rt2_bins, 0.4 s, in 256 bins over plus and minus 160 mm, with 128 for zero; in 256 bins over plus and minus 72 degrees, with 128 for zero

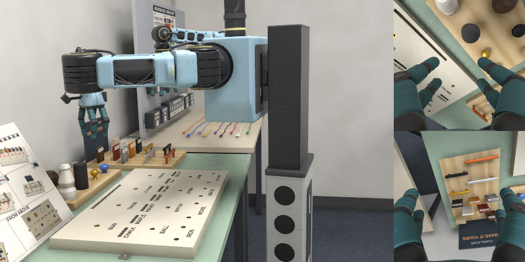R 430 -285 1081, 0 0 -100, 0 100 0, 112, tips 19 -66 131, 19 66 131, -19 66 131, -19 -66 131. L 470 139 997, -1 0 -100, 85 -52 -1, 53, tips 19 33 131, 19 -36 132, -19 -36 132, -19 36 132. Base. Camera -294 1181 1238, 37 -91 -19, -93 -37 -4

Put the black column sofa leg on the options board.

0 128 128 128 128 128 128 0 128 128 128 128 128 128 128 128 128 128 128 128 152 141 95 128 128 192 177 128 123 126 128 136 126 128 136 126 128 120 126 128 128 128
